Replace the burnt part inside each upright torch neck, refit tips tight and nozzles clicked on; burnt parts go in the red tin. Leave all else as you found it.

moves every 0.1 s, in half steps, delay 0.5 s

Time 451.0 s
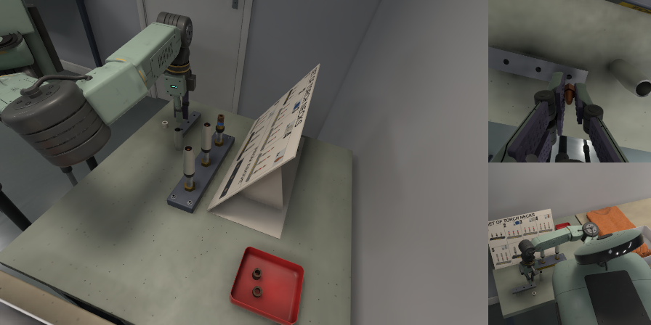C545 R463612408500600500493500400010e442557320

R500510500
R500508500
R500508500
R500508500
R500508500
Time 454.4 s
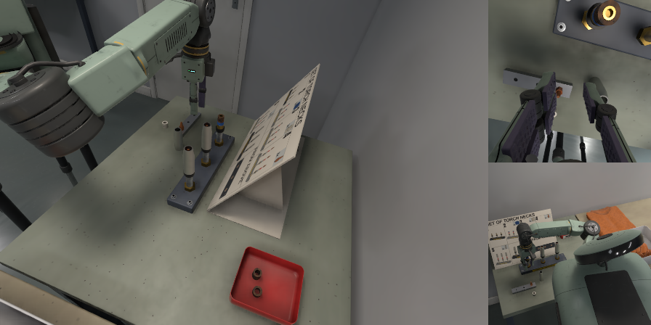C545 R480593400500600500493500400032e440552321

R514524494
R505520497
R500512500
hold
hold
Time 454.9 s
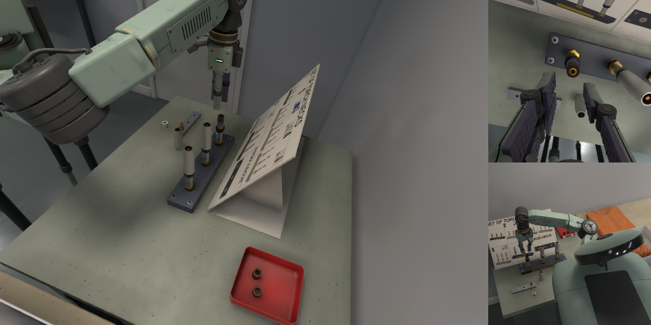C545 R494585393499600500493500400032e442551324

hold
R500514500
R501528498
R501534498
R500528500
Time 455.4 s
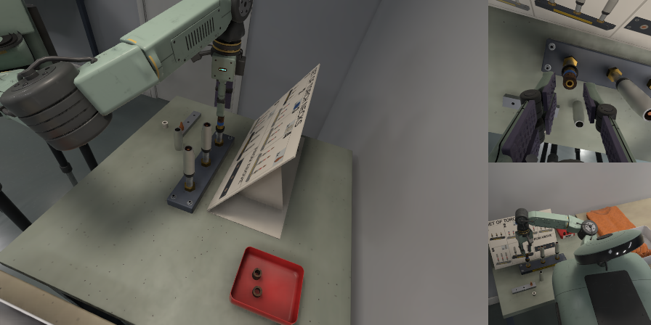C545 R495588392500600500493500400032e442552323

R500520500
R500514500
R500508500
hold
hold
R500500500500500500480
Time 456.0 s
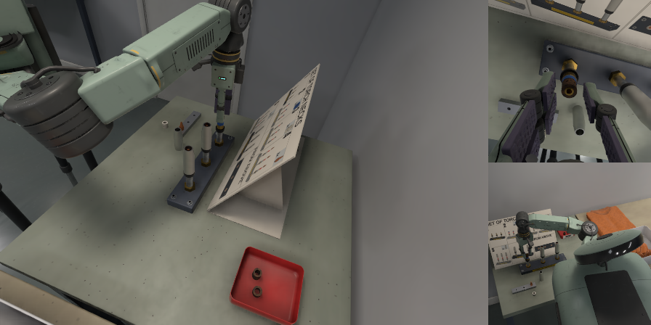C545 R495594392500600500493500400032e443555322

hold
hold
hold
hold
hold
hold
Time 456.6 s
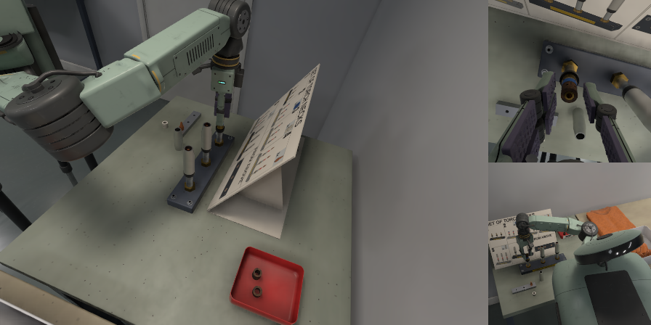C545 R495596392500600500493500400029e443556321

hold
hold
hold
R500482500
R501464498
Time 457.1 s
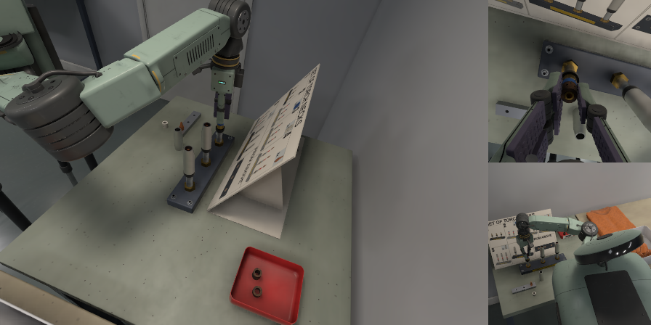C545 R495596392500600500493500400016e443556321

R500448492
R499444481
R498444456500506500500
R497456430500516500500
R499468412500524500500
R501478404500530500500
R507484398500532500500
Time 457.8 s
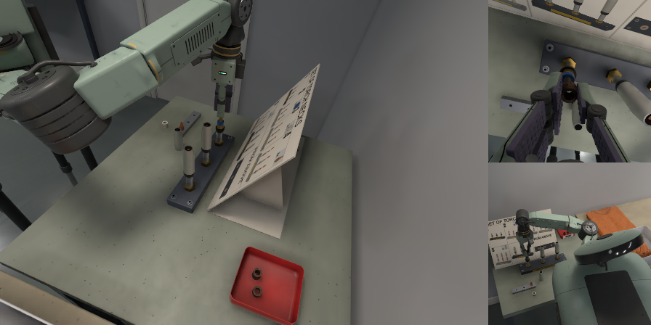C545 R495585389500600500493500400016e441552322

R511488391499532502500
R516490388499532502500
R519490385498532499500
R525488386498532499500
R530488390498532499500
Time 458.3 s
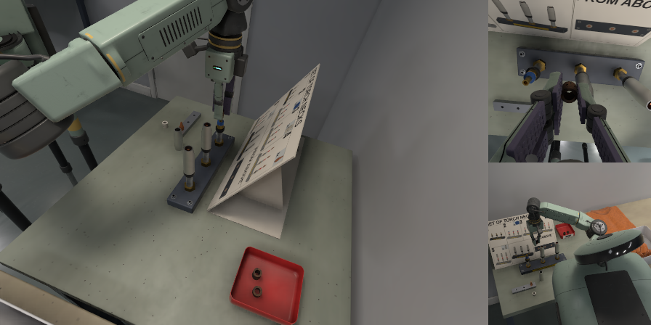C545 R495578369501600501472501404016e431549313

R536490392498532499500
R540492391498532499500
R546498395498532499500
R549506398498532499500
R554516401498532499500
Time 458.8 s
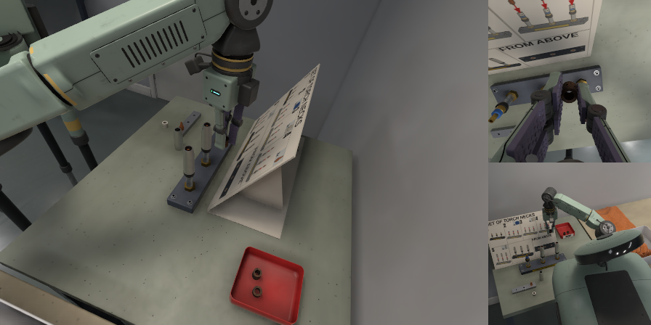C545 R501575340500600501446501416016e424549307

R557524404496532499500
R559536413496530499500
R556548423497532497500
R544570444497532497500
R529588467496532499500
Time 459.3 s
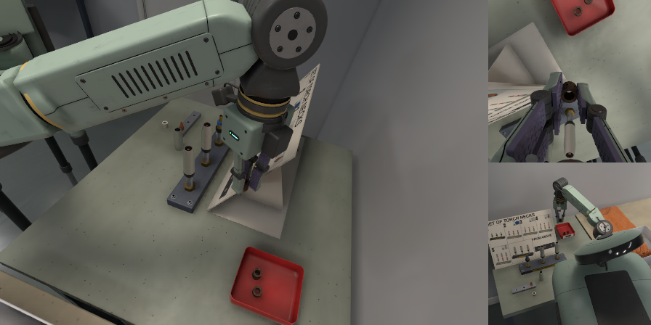C545 R512576312499600502424500435016e429549311

R518596482498532499500
R511594491500532500500
R506580495501532498500
R503564497501532498500
R502544499500526500500
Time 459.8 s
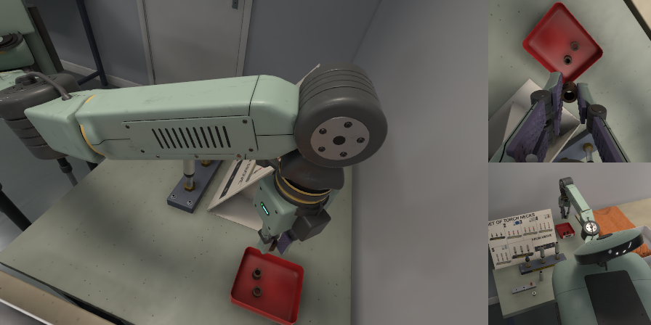C545 R523590295500600500409500459016e441556319

R502528501500518500500
R499514502500510500500
R498504499
hold
hold
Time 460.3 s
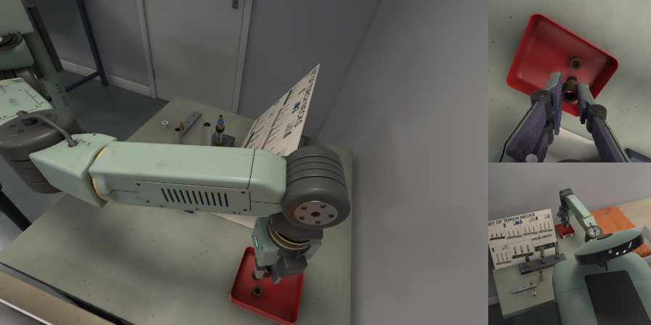C545 R525609293500600500401500485016e439565313

hold
hold
R502518501
R502536501
R502544501
R499536502
